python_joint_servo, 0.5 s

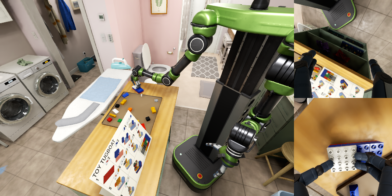R joints 68 25 69 -11 -57 -161, 289 -779 30, 0 4 -100, -11 99 4, 44, tips 0 -29 126, 12 32 130, -12 32 130. L joints 6 -16 142 -9 -101 -128, 359 214 163, 4 -40 -92, 56 77 -31, 126, tips 0 75 145, 12 -74 147, -12 -74 147. Torso joints 700. Base. Camera 787 325 880, -37 -66 -65, -84 54 -6
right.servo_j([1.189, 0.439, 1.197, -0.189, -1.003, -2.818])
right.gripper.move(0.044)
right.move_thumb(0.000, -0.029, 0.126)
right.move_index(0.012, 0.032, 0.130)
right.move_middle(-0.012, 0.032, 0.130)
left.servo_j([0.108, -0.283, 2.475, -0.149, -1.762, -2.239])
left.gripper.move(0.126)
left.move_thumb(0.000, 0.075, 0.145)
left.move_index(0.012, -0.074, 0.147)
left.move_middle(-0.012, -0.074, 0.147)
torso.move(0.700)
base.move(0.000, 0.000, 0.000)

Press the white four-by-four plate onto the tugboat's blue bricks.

right.servo_j([1.186, 0.410, 1.257, -0.196, -1.013, -2.817])
right.gripper.move(0.045)
right.move_thumb(0.000, -0.030, 0.128)
right.move_index(0.012, 0.034, 0.133)
right.move_middle(-0.012, 0.034, 0.133)
left.servo_j([0.109, -0.281, 2.478, -0.149, -1.767, -2.240])
torso.move(0.699)
